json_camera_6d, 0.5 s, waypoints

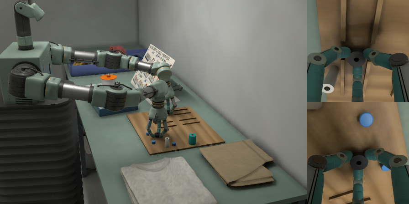R 22 158 1761, 0 92 39, -78 -25 58, 26, tips 0 -19 146, 19 11 146, -19 11 146. L 81 52 2004, 11 91 40, 80 16 -58, 26, tips 0 19 146, 20 -11 146, -17 -11 146. Base. Camera 866, 0 -92 -40
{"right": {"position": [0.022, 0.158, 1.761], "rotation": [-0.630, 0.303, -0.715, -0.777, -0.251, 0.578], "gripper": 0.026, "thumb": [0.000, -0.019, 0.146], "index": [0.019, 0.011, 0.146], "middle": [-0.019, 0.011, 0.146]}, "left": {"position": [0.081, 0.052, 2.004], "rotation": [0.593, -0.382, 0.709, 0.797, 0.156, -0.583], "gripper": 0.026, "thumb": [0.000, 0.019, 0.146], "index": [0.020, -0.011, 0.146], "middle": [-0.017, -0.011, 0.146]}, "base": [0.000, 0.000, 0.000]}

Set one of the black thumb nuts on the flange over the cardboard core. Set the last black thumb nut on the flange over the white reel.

{"right": {"position": [0.021, 0.111, 1.741], "rotation": [-0.571, 0.320, -0.756, -0.821, -0.228, 0.523], "gripper": 0.011, "thumb": [0.000, -0.006, 0.140], "index": [0.002, 0.001, 0.137], "middle": [-0.002, 0.002, 0.137]}, "left": {"position": [0.081, 0.032, 1.995], "rotation": [0.593, -0.382, 0.709, 0.797, 0.156, -0.583], "gripper": 0.011, "thumb": [0.000, 0.006, 0.139], "index": [0.003, -0.001, 0.137], "middle": [-0.001, 0.000, 0.137]}, "base": [0.000, 0.000, -0.001]}
